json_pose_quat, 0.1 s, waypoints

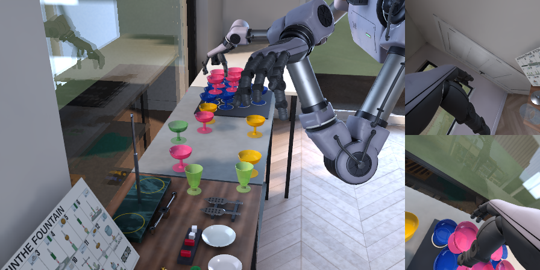R 473 -685 170, -1 0 -100, 90 -43 -1, 84, tips 15 -2 124, 25 96 125, 5 96 125, -11 40 66, -27 37 59. L 387 465 476, 10 57 -81, -68 -56 -48, 96, tips 15 12 123, 26 -105 124, 5 -106 125, -16 -106 122, -40 -102 103. Base. Camera 470 1165 762, 3 -90 -44, -100 -3 -1
{"right": {"position": [0.473, -0.685, 0.170], "rotation": [0.002, -0.844, -0.536, 0.004], "gripper": 0.084, "thumb": [0.015, -0.002, 0.124], "index": [0.025, 0.096, 0.125], "middle": [0.005, 0.096, 0.125], "ring": [-0.011, 0.040, 0.066], "little": [-0.027, 0.037, 0.059]}, "left": {"position": [0.387, 0.465, 0.476], "rotation": [0.298, -0.880, 0.363, 0.067], "gripper": 0.096, "thumb": [0.015, 0.012, 0.123], "index": [0.026, -0.105, 0.124], "middle": [0.005, -0.106, 0.125], "ring": [-0.016, -0.106, 0.122], "little": [-0.040, -0.102, 0.103]}, "base": [0.000, 0.000, 0.000]}

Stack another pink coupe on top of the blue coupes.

{"right": {"position": [0.484, -0.630, 0.183], "rotation": [0.002, -0.799, -0.601, -0.001], "gripper": 0.088, "thumb": [0.015, -0.005, 0.124], "index": [0.025, 0.098, 0.125], "middle": [0.005, 0.098, 0.125], "ring": [-0.012, 0.040, 0.066], "little": [-0.027, 0.037, 0.058]}, "base": [0.000, 0.000, -0.001]}
